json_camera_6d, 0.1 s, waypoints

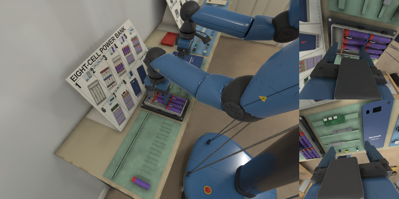R 167 -198 798, 7 61 79, 42 -74 53, 94. L 38 -7 740, 7 61 79, 90 30 -31, 69. Base. Camera 626, -7 -61 -79
{"right": {"position": [0.167, -0.198, 0.798], "rotation": [-0.905, -0.298, 0.303, 0.420, -0.736, 0.531], "gripper": 0.094}, "left": {"position": [0.038, -0.007, 0.740], "rotation": [0.427, -0.735, 0.527, 0.902, 0.299, -0.312], "gripper": 0.069}, "base": [0.000, 0.000, 0.000]}

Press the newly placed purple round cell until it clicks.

{"right": {"position": [0.167, -0.198, 0.798], "rotation": [-0.905, -0.297, 0.304, 0.420, -0.736, 0.531], "gripper": 0.094}, "left": {"position": [0.037, -0.009, 0.735], "rotation": [0.427, -0.735, 0.528, 0.902, 0.304, -0.306], "gripper": 0.069}, "base": [0.000, 0.000, 0.000]}
